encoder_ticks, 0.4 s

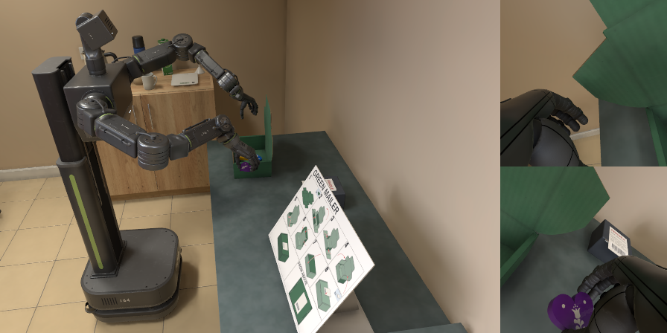R joints 80 47 -89 100 49 -70 72, 590 -197 875, -3 4 -100, 98 -19 -3, 42, tips 13 13 104, 18 67 105, 3 68 106, -10 62 102, -23 63 92. L joints 108 29 -122 89 67 -69 98, 623 178 919, 0 0 -100, -86 -51 0, 56, tips 13 -5 105, 18 -74 105, 3 -74 105, -11 -74 102, -23 -74 92. Torso joints 667. Base. Camera 546 -1456 1662, 4 85 -53, 100 -6 -3
2955,2580,1037,3185,2607,1255,2870,42,13,13,104,18,67,105,3,68,106,-10,62,102,-23,63,92,3274,2381,662,3064,2810,1265,3166,56,13,-5,105,18,-74,105,3,-74,105,-11,-74,102,-23,-74,92,667,0,0,2048

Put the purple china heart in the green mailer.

2961,2387,1034,3091,2586,1229,2883,27,14,31,101,18,57,104,4,61,104,-10,62,102,-23,63,92,3273,2382,662,3065,2809,1266,3167,56,13,-5,105,18,-74,105,3,-74,105,-11,-74,102,-23,-74,92,667,0,0,2048
